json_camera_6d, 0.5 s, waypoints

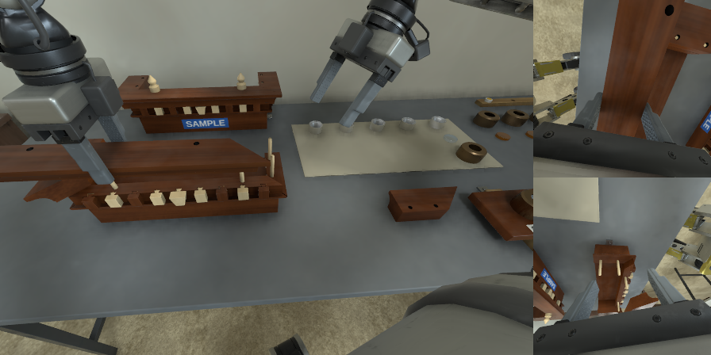R 114 -124 395, -44 75 50, 41 66 -63, 80. L -225 -27 332, -1 70 72, -7 -71 70, 60. Base. Head -24 46. Camera 1221, 0 -69 -72
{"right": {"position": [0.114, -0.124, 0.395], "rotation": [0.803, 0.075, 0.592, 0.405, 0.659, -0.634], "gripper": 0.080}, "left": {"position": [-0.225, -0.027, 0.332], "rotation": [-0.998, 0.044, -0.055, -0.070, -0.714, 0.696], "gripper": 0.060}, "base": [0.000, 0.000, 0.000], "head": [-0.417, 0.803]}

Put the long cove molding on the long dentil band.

{"right": {"position": [0.120, -0.126, 0.397], "rotation": [0.804, 0.073, 0.590, 0.406, 0.658, -0.634], "gripper": 0.080}, "left": {"position": [-0.167, -0.031, 0.362], "rotation": [-0.998, 0.051, -0.049, -0.071, -0.720, 0.690], "gripper": 0.049}, "base": [0.000, 0.000, 0.000], "head": [-0.416, 0.803]}
